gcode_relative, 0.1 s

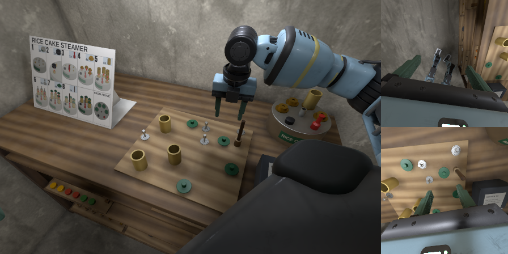R 450 -398 160, 0 -1 -100, -77 -64 0, 58. L 376 163 291, 0 0 -100, 28 -96 0, 110. Base. Head -36 45. Camera 170 -48 536, 57 -42 -71, -59 -81 0

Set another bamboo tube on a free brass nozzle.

T1 G91 G1 X5.9 Y22.1 Z-6.6
